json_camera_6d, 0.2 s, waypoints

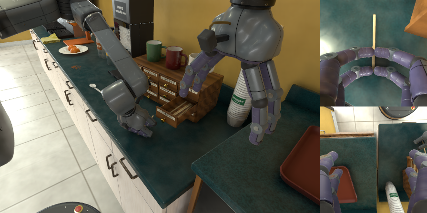R 124 -1 367, -4 81 58, -60 -48 64, 151, tips 22 -87 176, 22 87 176, -22 87 176, -22 -87 176. L -78 92 766, 18 46 87, 90 28 -33, 0, tips 22 9 156, 22 -8 156, -22 -10 155, -22 10 156. Camera 531, 4 -82 -58
{"right": {"position": [0.124, -0.001, 0.367], "rotation": [-0.796, 0.324, -0.510, -0.603, -0.481, 0.636], "gripper": 0.151, "thumb": [0.022, -0.087, 0.176], "index": [0.022, 0.087, 0.176], "middle": [-0.022, 0.087, 0.176], "ring": [-0.022, -0.087, 0.176]}, "left": {"position": [-0.078, 0.092, 0.766], "rotation": [0.389, -0.846, 0.363, 0.904, 0.276, -0.327], "gripper": 0.000, "thumb": [0.022, 0.009, 0.156], "index": [0.022, -0.008, 0.156], "middle": [-0.022, -0.010, 0.155], "ring": [-0.022, 0.010, 0.156]}}

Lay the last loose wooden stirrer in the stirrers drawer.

{"right": {"position": [0.124, -0.001, 0.367], "rotation": [-0.796, 0.324, -0.511, -0.603, -0.481, 0.636], "gripper": 0.151, "thumb": [0.022, -0.087, 0.176], "index": [0.022, 0.087, 0.176], "middle": [-0.022, 0.087, 0.176], "ring": [-0.022, -0.087, 0.176]}, "left": {"position": [-0.077, 0.090, 0.766], "rotation": [0.388, -0.849, 0.359, 0.904, 0.276, -0.326], "gripper": 0.000, "thumb": [0.022, 0.009, 0.155], "index": [0.022, -0.006, 0.156], "middle": [-0.022, -0.009, 0.156], "ring": [-0.022, 0.009, 0.156]}}
